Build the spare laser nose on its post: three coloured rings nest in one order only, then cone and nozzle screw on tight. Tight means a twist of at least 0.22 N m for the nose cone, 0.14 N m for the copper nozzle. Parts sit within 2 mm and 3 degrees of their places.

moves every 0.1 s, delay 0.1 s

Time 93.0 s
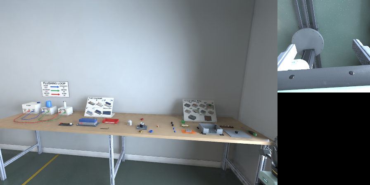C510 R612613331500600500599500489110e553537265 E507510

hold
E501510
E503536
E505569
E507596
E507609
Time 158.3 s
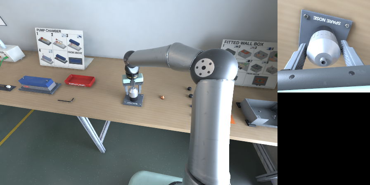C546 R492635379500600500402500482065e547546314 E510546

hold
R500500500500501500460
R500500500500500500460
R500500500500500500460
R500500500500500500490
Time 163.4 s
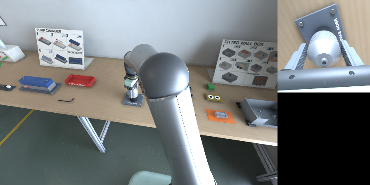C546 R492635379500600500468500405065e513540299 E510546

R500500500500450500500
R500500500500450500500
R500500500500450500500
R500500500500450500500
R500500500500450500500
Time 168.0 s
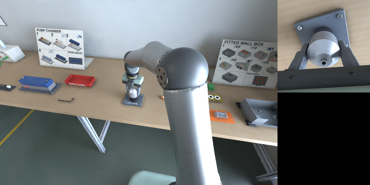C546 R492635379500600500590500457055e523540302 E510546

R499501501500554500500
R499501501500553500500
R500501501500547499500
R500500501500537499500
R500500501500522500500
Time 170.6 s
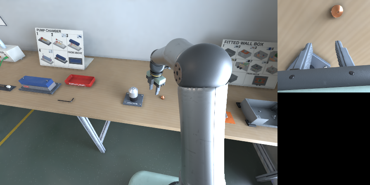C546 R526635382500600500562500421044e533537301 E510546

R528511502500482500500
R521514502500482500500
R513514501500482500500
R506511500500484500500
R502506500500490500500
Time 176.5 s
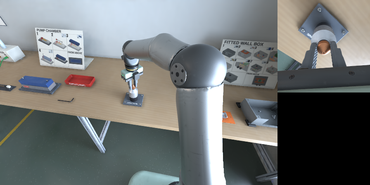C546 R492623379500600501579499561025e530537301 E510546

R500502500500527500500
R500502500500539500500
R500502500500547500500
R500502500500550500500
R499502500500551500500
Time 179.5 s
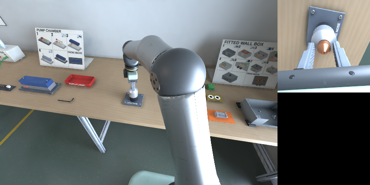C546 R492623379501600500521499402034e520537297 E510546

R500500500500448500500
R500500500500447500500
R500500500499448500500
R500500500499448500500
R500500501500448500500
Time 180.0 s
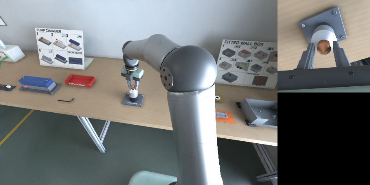C546 R492623379501600500594499466034e525537299 E510546

R500499500500448500500
R499500500500447500500
R500500500500447500500
R500500500500448500500
R500500500500448500500
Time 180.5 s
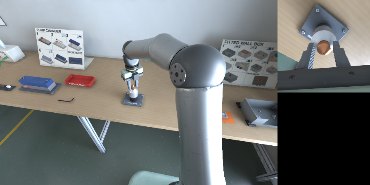C546 R492623379500600501578500562034e530537301 E510546

R500500500500447499500
R500500500500448499500
R500500500499448500500
R500500500499448500500
R500500500500447500500
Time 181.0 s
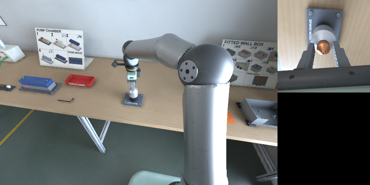C546 R492623379500600500489500599034e536538304 E510546

R500499500500447500500
R500500500500448500500
R500500500500448500500
R500500499500449500500
R500500500500457500500
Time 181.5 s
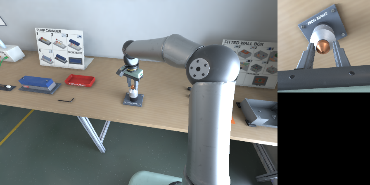C546 R492623379500600500410500543034e541540307 E510546

R500500500500467500500
R500500500500481500500
hold
hold
R500500500500500500465
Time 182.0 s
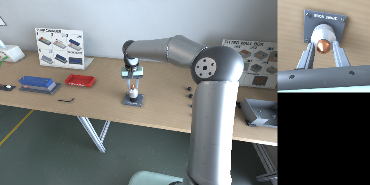C546 R492623379500600500400500493034e545541309 E510546

hold
hold
hold
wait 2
R499500500500514500500
R500500500500529500500
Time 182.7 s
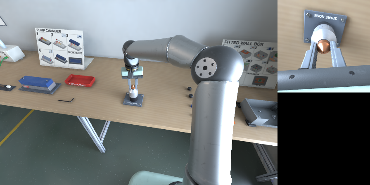C546 R492623379500600500400500496025e545541309 E510546

R499500500500540500500
R499500500500549500500
R499500500500552500500
R499500500500552500500
R499500500500552500500
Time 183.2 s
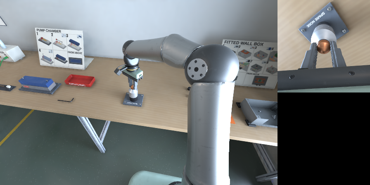C546 R492623379500600500432500573025e540540306 E510546

R499500500500553500500
R499500501501553500500
R499500501501553500500
R499500501500552500500
R499500501500552500500
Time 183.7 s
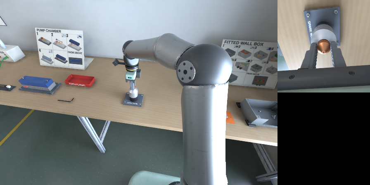C546 R492623379501600500526500596025e534538303 E510546

R499500501501553500500
R499500501501553500500
R499500501501552500500
R499500501501552500500
R500500501501553500500
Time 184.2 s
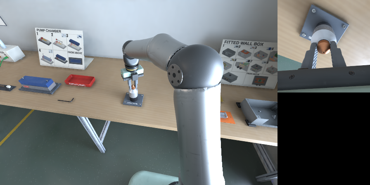C546 R492623379501600500596499529024e529537301 E510546

R500500501501553500500
R500500501501552500500
R500500501501552500500
R500500501500553500500
R500500501500553501500
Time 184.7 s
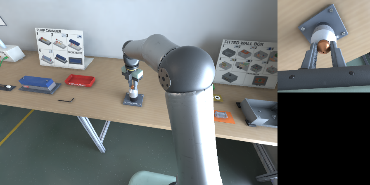C546 R492623379501600500575499434024e524537299 E510546

R500500501501552500500
R500500501501552500500
R500500501501553500500
R500500501501553500500
R500500501501552500500
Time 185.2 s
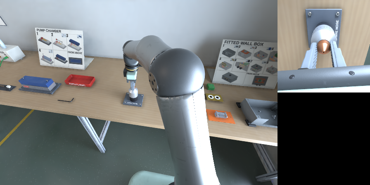C546 R492623379500600500483500401024e519537297 E510546

R500500501500551500500
R500500501500544500500
R500500501501533499514
R500500501501519500510
R500500500500506500500
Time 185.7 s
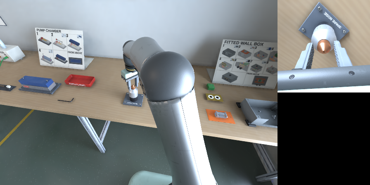C546 R492623379500600500418500443038e514538295 E510546

hold
R500501500500497500500
R500501500500486500500
R500500500500473500500
R500500500500460500500
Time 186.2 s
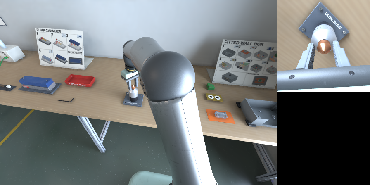C546 R492623379500600500426500433034e514538295 E510546

R500500500500451500500
R500500500500448500500
R500499500500448500500
R500500500500448500500
R500500500500448500500
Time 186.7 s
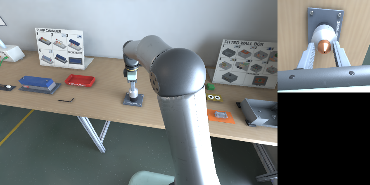C546 R492623379500600500511500401034e519537297 E510546

R500500500499448500500
R500500500499447500500
R500500500500447500500
R500500499500448500500
R500500500500448500500
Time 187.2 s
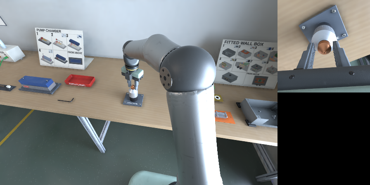C546 R492623379500600500590500457034e524537299 E510546

R500500500500448500500
R500500500500448500500
R500500500500447500500
R500500500500447500500
R500500500500448500500
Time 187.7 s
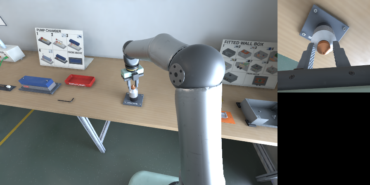C546 R492623379500600500584500554034e529537301 E510546

R500500500500448499500
R500500500500448499500
R500500500500448500500
R500501500500448500500
R500501500500447500500
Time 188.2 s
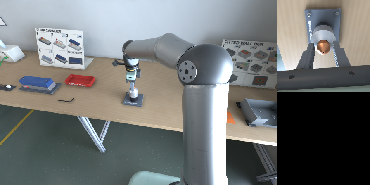C546 R492623379500600500499500600034e534538303 E510546

R500500500499448500500
R500499500499448500500
R500500500500447500500
R500501500500448500500
R500500500500449500500
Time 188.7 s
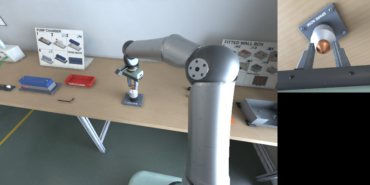C546 R492623379500600500415500552034e540540306 E510546

R500500500500457500500
R500500500500467500500
R500500500500481500500
hold
hold
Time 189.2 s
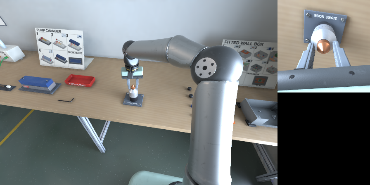C546 R492623379500600500400500493034e545542309 E510546

R500500500500500500465
R500500500
hold
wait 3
R499500500500514500500
R499500500500529500500
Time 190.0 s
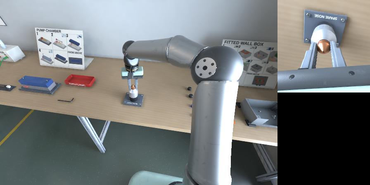C546 R492623379501600500400501493025e545542309 E510546

R499500500500541500500
R499500500500549500500
R499500500500552500500
R499500500501552500500
R499500500501552500500
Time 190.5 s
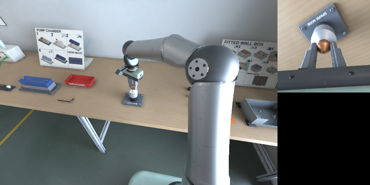C546 R492623379501600500425501566025e540540306 E510546

R499500500500553501500
R499500500500553501500
R499500501500553500500
R499500501500553500500
R499500501501553500500
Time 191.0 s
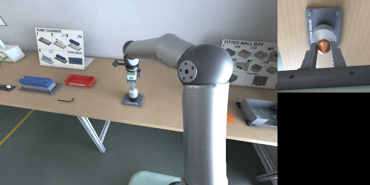C546 R492623379500600499516501599025e534538303 E510546

R499500501501553500500
R499500501501552500500
R499500501501552500500
R499500501501553500500
R499500501501553500500
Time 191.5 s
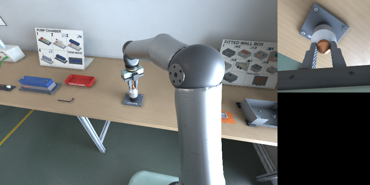C546 R492623379500600500592500539025e529537301 E510546

R499500501500553500500
R500500501500552500500
R500500501501552500500
R500500501501553500500
R500500501501553500500
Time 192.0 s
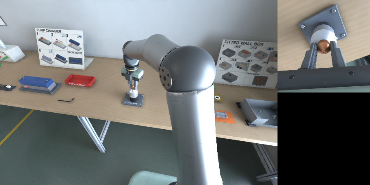C546 R492623379500600500582499442025e524537299 E510546

R500500501501553500500
R500500501501553500500
R500500501500553500500
R500500501501552500500
R500500501501552500500
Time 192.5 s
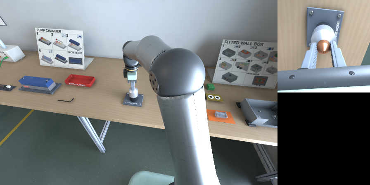C546 R492623379500600499493499400025e519538297 E510546

R500500501500551500500
R500500501500543500500
R500500500501533500515
R500500500501519500510
hold
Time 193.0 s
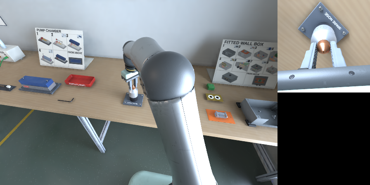C546 R492624379500600500420500440028e514538295 E510546

hold
R500500500500497500500
R500500500500486500500
R500500500500473500500
R500500500500460500500
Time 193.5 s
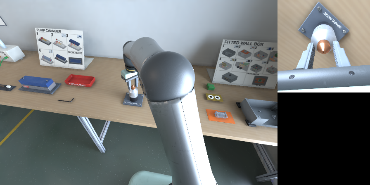C546 R492623379500600500422500437035e514538295 E510546

R500500500500452500500
R500500500500448500500
R500500500500447499500
R500500500500448499500
R500500500499448500500
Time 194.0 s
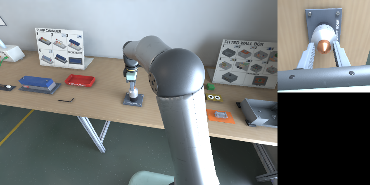C546 R492624379500600500501500400035e519537297 E510546

R500500500499448500500
R500500500500447500500
R500500500500447500500
R501500500500448500500
R500500500499448500500
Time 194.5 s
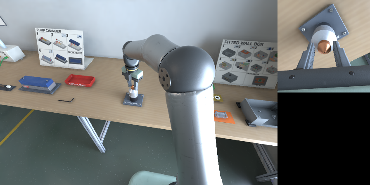C546 R492624379500600500585500448035e524537299 E510546

R500500500499448500500
R500500500500447500500
R500500500500448500500
R500500500500448500500
R500501500500447500500
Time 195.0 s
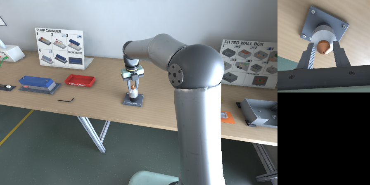C546 R492623379500600500590500545035e529537301 E510546

R500500500500447500500
R500500500500448500500
R500500500500448500500
R500500500500447500500
R500500500500448500500
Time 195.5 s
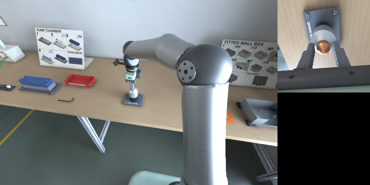C546 R492623379500600500509500600035e535538303 E510546

R500500500500448500500
R500500500500448500500
R500500500500447500500
R500500500500447500500
R500500500500449500500
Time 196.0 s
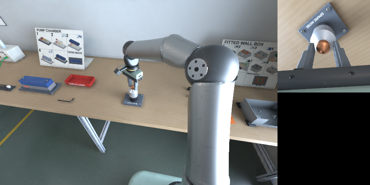C546 R492623379500600500420500561035e540540306 E510546

R500501500500457500500
R500501500500467500500
R500500500500481500500
hold
hold
